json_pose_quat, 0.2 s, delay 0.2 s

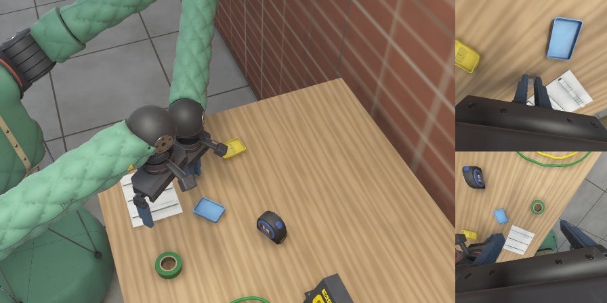R 750 8 247, 0 0 -100, 0 -100 0, 110. L 661 207 52, 0 0 -100, -7 -100 0, 13. Camera 1212 -432 1126, -37 53 -76, 85 53 -4
{"right": {"position": [0.750, 0.008, 0.247], "rotation": [0.001, 1.000, 0.000, -0.001], "gripper": 0.110}, "left": {"position": [0.661, 0.207, 0.052], "rotation": [0.002, -0.999, 0.037, 0.002], "gripper": 0.013}}

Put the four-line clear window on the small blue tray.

{"right": {"position": [0.752, 0.008, 0.246]}, "left": {"position": [0.731, 0.164, 0.043], "rotation": [-0.001, -1.000, -0.010, 0.001], "gripper": 0.009}}
